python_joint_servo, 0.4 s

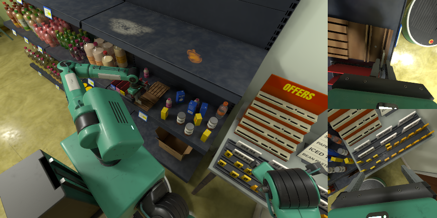R joints 132 85 -80 132 -73 113 -120, 357 -409 372, 41 -9 -91, -21 -98 0, 110. L joints 87 80 -94 127 86 -85 -34, 425 386 66, 0 -1 -100, -99 -16 0, 17. Torso joints 445. Base. Camera 40 -248 916, 43 41 -81, 71 -70 2
right.servo_j([2.296, 1.491, -1.393, 2.309, -1.280, 1.967, -2.092])
right.gripper.move(0.110)
left.servo_j([1.524, 1.405, -1.635, 2.215, 1.499, -1.480, -0.597])
left.gripper.move(0.017)
torso.move(0.445)
base.move(0.000, 0.000, 0.000)

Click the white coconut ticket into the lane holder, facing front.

left.servo_j([1.462, 1.397, -1.665, 2.201, 1.438, -1.416, -0.596])
